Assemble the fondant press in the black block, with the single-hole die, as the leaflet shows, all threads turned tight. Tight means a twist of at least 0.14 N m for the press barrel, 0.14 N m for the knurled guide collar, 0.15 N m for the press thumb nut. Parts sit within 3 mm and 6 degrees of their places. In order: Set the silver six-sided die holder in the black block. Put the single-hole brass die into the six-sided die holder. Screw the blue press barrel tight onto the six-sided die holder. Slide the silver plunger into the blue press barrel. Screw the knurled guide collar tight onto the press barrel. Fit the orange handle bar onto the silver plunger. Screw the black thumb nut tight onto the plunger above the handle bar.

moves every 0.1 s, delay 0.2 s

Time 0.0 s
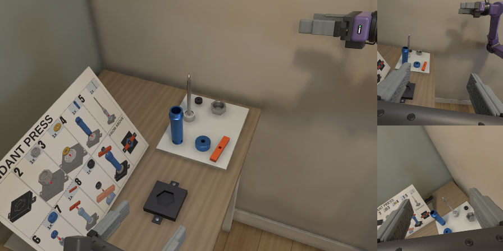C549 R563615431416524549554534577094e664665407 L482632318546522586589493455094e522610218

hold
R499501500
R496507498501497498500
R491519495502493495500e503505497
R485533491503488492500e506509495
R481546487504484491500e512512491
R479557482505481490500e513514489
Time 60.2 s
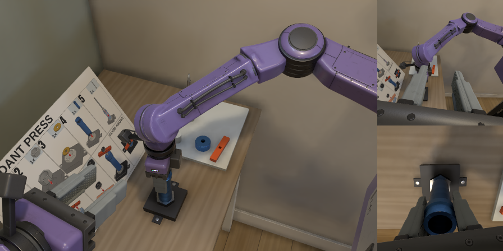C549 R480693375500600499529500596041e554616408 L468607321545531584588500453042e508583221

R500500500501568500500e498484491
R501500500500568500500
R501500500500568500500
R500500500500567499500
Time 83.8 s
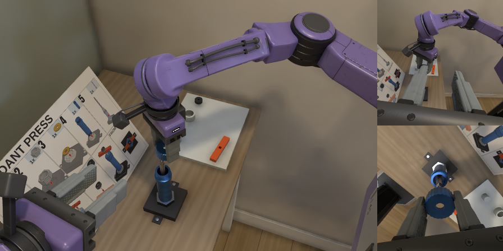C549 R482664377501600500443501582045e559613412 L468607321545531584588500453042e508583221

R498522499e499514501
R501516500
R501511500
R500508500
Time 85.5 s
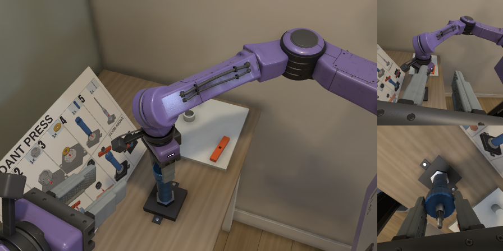C549 R480681375500600500452500588045e556621411 L468607321545531584588500453042e508583221

R500502500500567500500
R500501500500569500500e500483496
R500501500500569500500
R500501500500569500500
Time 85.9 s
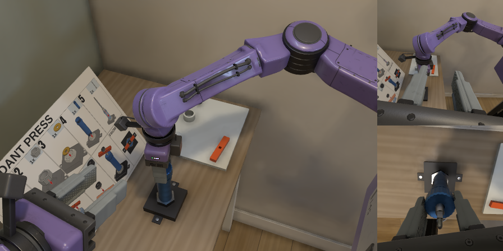C549 R480681375500600500525500597045e556616410 L468607321545531584588500453042e508583221

R500501500500568500500e499482493
R500501500500568500500
R500501500500568500500
R500501500500569500500e498483490
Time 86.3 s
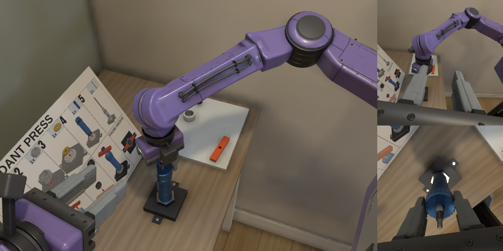C549 R480681375500600500589500546045e556610408 L468607321545531584588500453042e508583221

R500501500500569500500
R500501500500569500500
R500501500500568500500e498482486
R499501500500568500500
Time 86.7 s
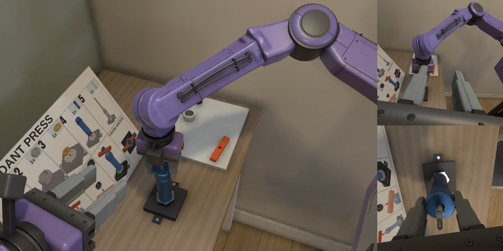C549 R480681375500600500593500464045e556604405 L468607321545531584588500453042e507583221

R499501500500568500500e497486485
R499501500500569500500
R500501500500569500500
R500501500500568500500e498485481
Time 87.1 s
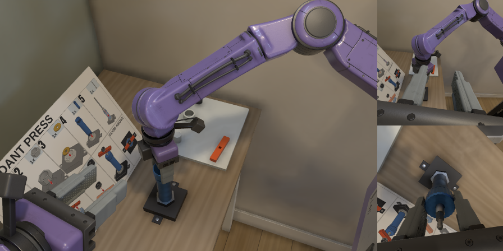C549 R480681375500600500536500407045e555597399 L468607321545531584588500453042e507583221

R500501501500568500500
R500501501500568500500
R500501501500568500500e498488479
R500501501500568500500
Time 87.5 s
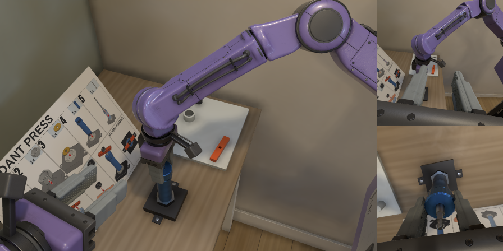C549 R480681375500600500454500411045e554592393 L468607321545531584588500453042e507583221

R500501501500569500500
R500501501500569500500
R500501500500568500500e497494476
R500501500501567500500
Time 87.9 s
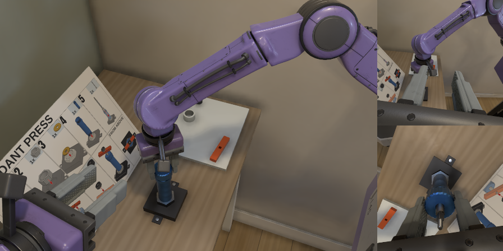C549 R480681375500600500403500475045e554587385 L468607321545531584588500453042e508583221

R500501500501562500500
R500501501500554500500
R500501501500536500500
hold
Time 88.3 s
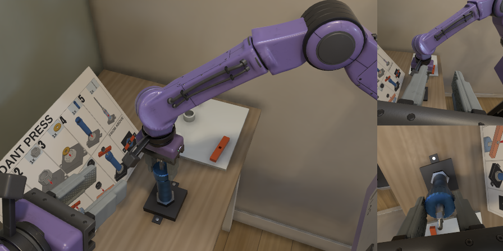C549 R480682375500600500415500552045e553585376 L468607321545531584588500453042e508583221

hold
hold
hold
R500501500500481500510e500501509
R500501500500462500508
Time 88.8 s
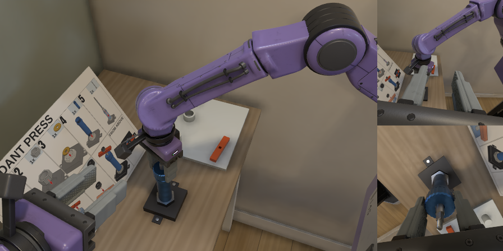C549 R480682375500600500429500571045e553585373 L468607321545531584588500453042e508583221

R500500500500443500500
R500499500500435500500e502505524
R500499500500431500500
R500499500500429500500
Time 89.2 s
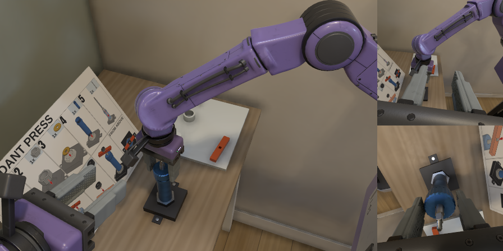C549 R480682375500600500408500540053e553585377 L468607321545531584588500453042e508583221

R500499500500429500500e503509526
R500499500500429500500
R500500500500429500500
R500500500500429500500
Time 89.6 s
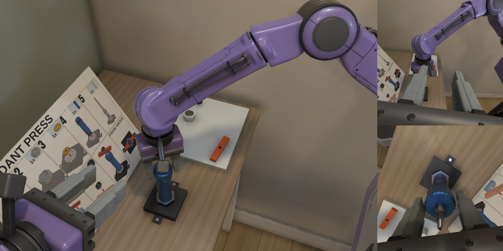C549 R480682375500600500410500456053e554588386 L468607321545531584588500453042e508583221

R500500499500429500500e502516523
R500500500500429500500
R500500500500429500500
R501500501500429500500
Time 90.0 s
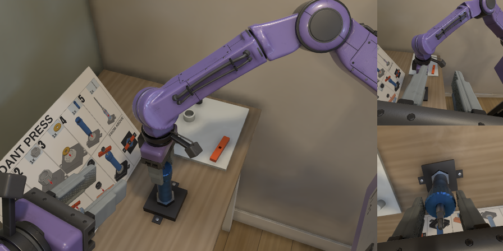C549 R480681375500600500476500403053e555592394 L468607321545531584588500453042e508583221

R501500500500429500500e502519518
R501500500500428500500
R500500500500428500500
R499500500500429500500e501520513
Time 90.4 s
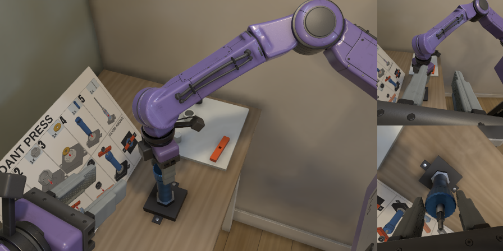C549 R480681375500600500559500419053e555598401 L468607321545531584588500453042e508583221

R500500500500429500500
R500500500500429500500
R500500500500429500500e501521510
R500500500500430500500
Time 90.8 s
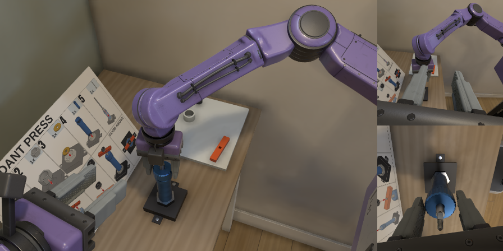C549 R480681375500600500600500494053e556606406 L468607321545531584588500453042e508583221

R500501500500435500500
R500500501500446500494
R500500500500481500500e500507502
R500499500500519500494
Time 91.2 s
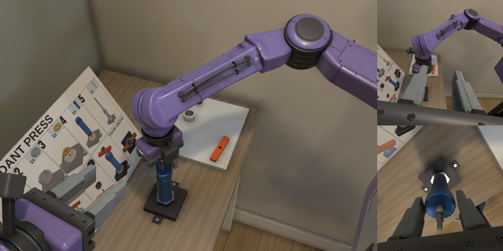C549 R480681375500600500570500571053e556612409 L468607321545531584588500453042e508583221

R501500499500550500500
R501501499500564500500e500482494
R500501499500570500500
R500501500500571500494e499482491
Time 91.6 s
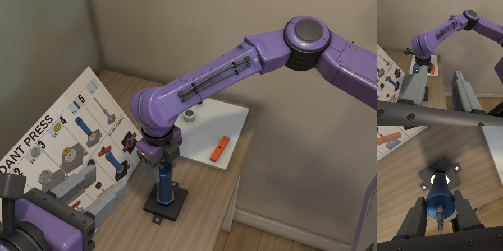C549 R480681375500600500572500569045e556612408 L468607321545531584588500453042e508583221

R500501500500572500500
R500501500500572500500e499482489
R500501500500572500500
R500501500501571500500e499483487
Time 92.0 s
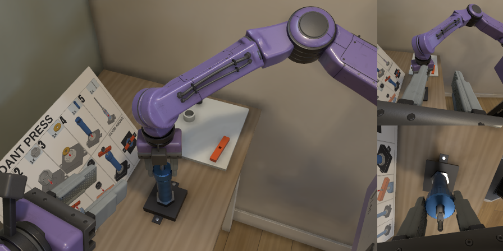C549 R480681375500600500599500490045e555605405 L468607321545531584588500453042e507583221

R500501500501571500500
R500501500500571500500
R499501501500571500500e498483482
R499501501500571500500
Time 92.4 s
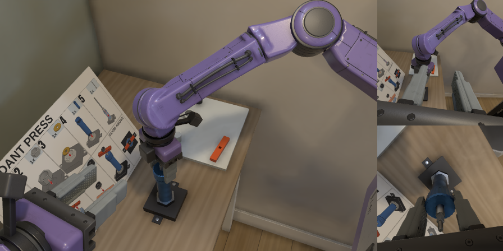C549 R480681375500600500556500417045e555599401 L468607321545531584588500453042e507583221

R499501500500571500500
R500501500501572500500e498486478
R500501500501572500500
R500501501500571500500
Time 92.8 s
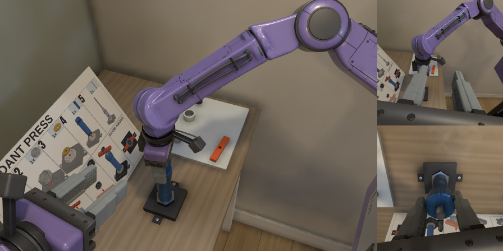C549 R480682375500600500472500404045e555592394 L468607321545531584588500453042e508583221

R499501501500571500500
R500501501500571500500e497491475
R500501501501571500500
R500501501500570500500
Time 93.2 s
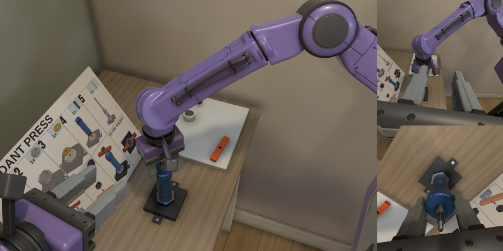C549 R480682375500600500408500460045e554588385 L468607321545531584588500453042e508583221

R500501501500565500500
R500501501500557500500e497498481
R500501500500537500500
R500501500500518500500
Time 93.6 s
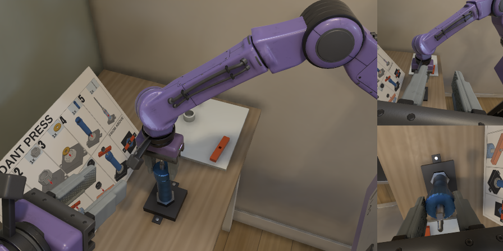C549 R480682375500600500410500544045e553585376 L468607321545531584588500453042e508583221

hold
hold
hold
R500501501500481500510
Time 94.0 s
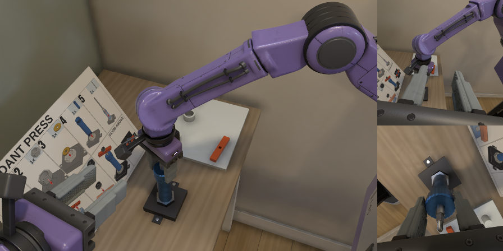C549 R480682375500600500429500571045e553585373 L468607321545531584588500453042e508583221

R500501501500462500508
R500500501500443500500
R500499500500435500500e502505524
R500499500500430500500
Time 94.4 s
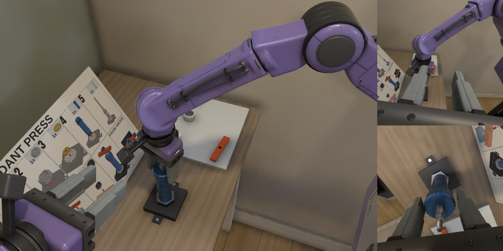C549 R480682375500600500417500556053e553585375 L468607321545531584588500453042e508583221

R500500500500429500500
R500500500500429500500e502510526
R500500500500429500500
R500500500500429500500
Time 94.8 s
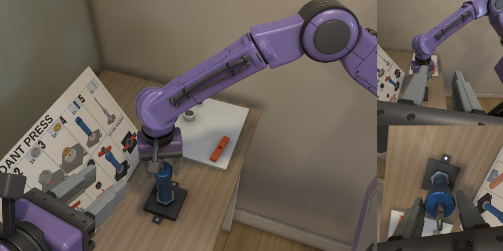C549 R480682375500600500403500477053e554587384 L468607321545531584588500453042e508583221

R500500500500429500500e502514523
R501500499500429500500
R501500500500429500500
R500500500500429500500e502518520
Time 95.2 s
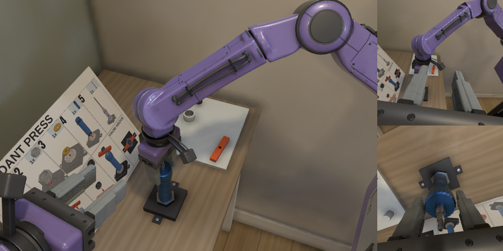C549 R480682375500600500455500411053e554591392 L468607321545531584588500453042e507583221

R500500500500429500500
R500500500500429500500
R500500500500429500500e502519516
R500500500500429500500
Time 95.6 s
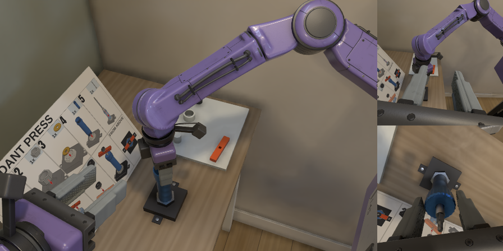C549 R480682375500600500540500408053e555597399 L468607321545531584588500453042e507583221

R500500501500429500500
R500500500500428500500e501521512
R500500500500428500500
R500500500500429500500
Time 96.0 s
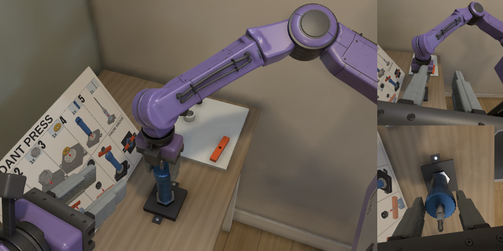C549 R480682375500600500596500472053e555604404 L468607321545531584588500453042e508583221

R500500500500430500500e501519508
R501500500500435500500
R501500500500446500494
R500500500500481500500
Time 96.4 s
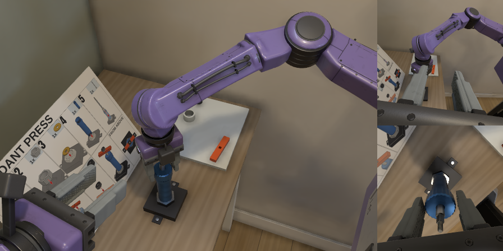C549 R480682375500600500583500556053e556611408 L468607321545531584588500453042e508583221

R500500499500519500494e501496499
R500501500500550500500
R500501500500564501500
R500501500500570501500e500481493
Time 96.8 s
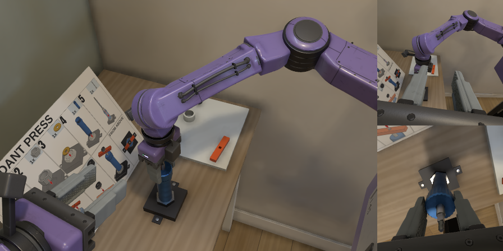C549 R480682375500600500560500580045e556613409 L468607321545531584588500453042e507583221

R500500500500572500494
R500501500500572500500e499484491
R500501500500571500500
R500501500500571500500
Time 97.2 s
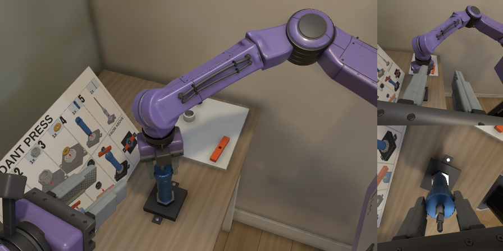C549 R480682375500600500599500512045e556607406 L468607321545531584588500453042e507583221

R500501500500571500500e499481486
R500501500500572500500
R500501500500572500500e499483485
R500501500501571500500
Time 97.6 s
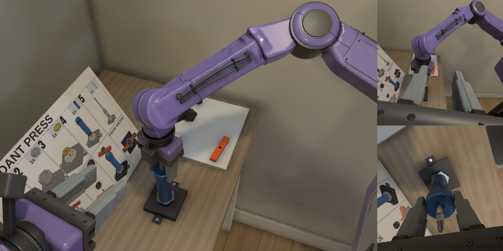C549 R480682375500600500573500431045e555600402 L468607321545531584588500453042e507583221

R500501500500571500500
R500501501500571500500e498485480
R500501501500572500500
R499501501501571500500e497488479
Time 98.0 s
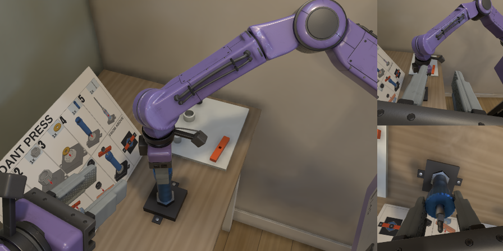C549 R480682375500600500493500400045e555594396 L468607321545531584588500453042e508583221

R500501501501571500500
R500501501500571500500
R500501501500572500500
R500501500500571499500e497493474
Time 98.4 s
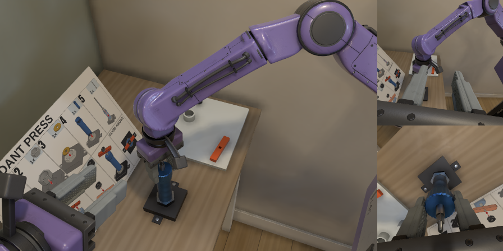C549 R480682375500600500419500441045e554589388 L468607321545531584588500453042e508583221

R500501500500570499500
R500501500500565500500
R500501501500557500500
R500501501501537500500
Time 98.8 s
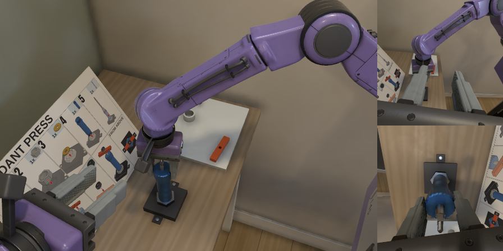C549 R480682375500600500403500525045e553586379 L468607321545531584588500453042e507583221

R500501501501518499500
hold
R500501501500501500500
hold
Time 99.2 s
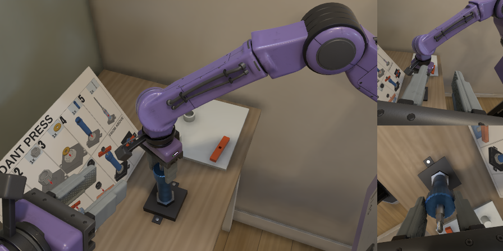C549 R480682375500600500429500570045e553585373 L468607321545531584588500453042e507583221

hold
R500501500500480500510e501501510
R500501500500460500508
R500500500500442500500
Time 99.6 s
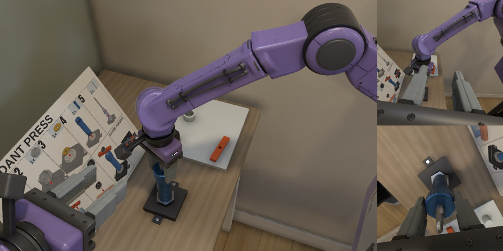C549 R480682375500600500430500571045e553585373 L468607321545531584588500453042e507583221

R500499500500434500500
R501499500500429500500e503507526
R500499500500427500500
R500500500500427500500
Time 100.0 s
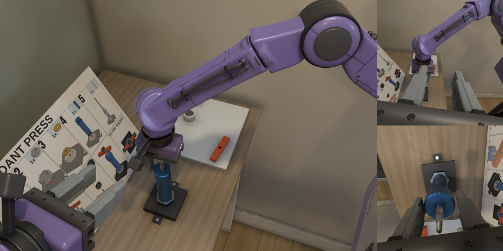C549 R480682375500600500402500520053e553586379 L468607321545531584588500453042e507583221

R500500500500427500500e502512526
R500501500500427500500
R500500500500427500500
R500500500500428500500e502517523
